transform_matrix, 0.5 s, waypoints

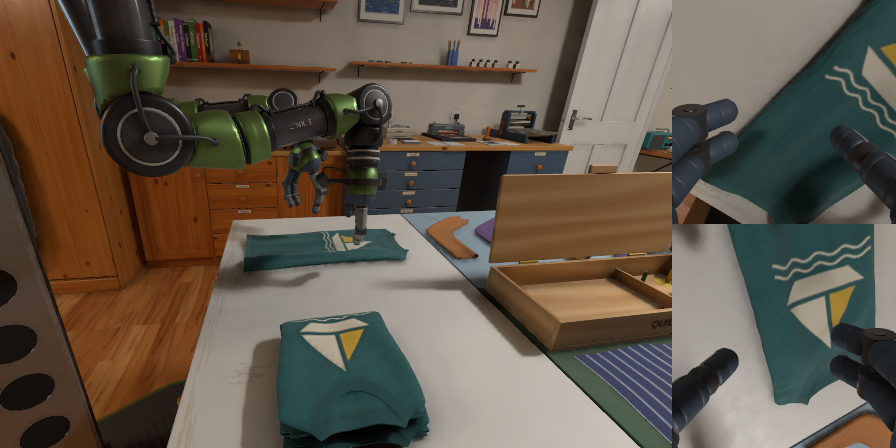R 442 -276 101, 26 33 -91, 57 71 42, 60, tips 0 -39 146, 12 38 146, -12 38 147. L 454 -85 93, 0 1 -100, 10 -100 -1, 59, tips 0 39 145, 12 -38 147, -12 -37 147. Base. Camera -39 -719 362, 64 67 -37, 73 -68 3
right matrix: -0.777 0.572 0.262 0.442 0.630 0.705 0.326 -0.276 0.002 0.418 -0.908 0.101; gripper: 0.060; thumb: 0.000 -0.039 0.146; index: 0.012 0.038 0.146; middle: -0.012 0.038 0.147
left matrix: 0.995 0.098 -0.005 0.454 0.098 -0.995 0.006 -0.085 -0.004 -0.006 -1.000 0.093; gripper: 0.059; thumb: 0.000 0.039 0.145; index: 0.012 -0.038 0.147; middle: -0.012 -0.037 0.147
base: 0.000 0.000 0.000

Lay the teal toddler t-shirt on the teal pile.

right matrix: -0.998 0.067 0.011 0.424 0.068 0.975 0.211 -0.262 0.004 0.211 -0.977 0.094; middle: -0.012 0.037 0.147
left matrix: 0.971 0.240 0.000 0.470 0.240 -0.971 -0.001 -0.093 0.000 0.001 -1.000 0.091
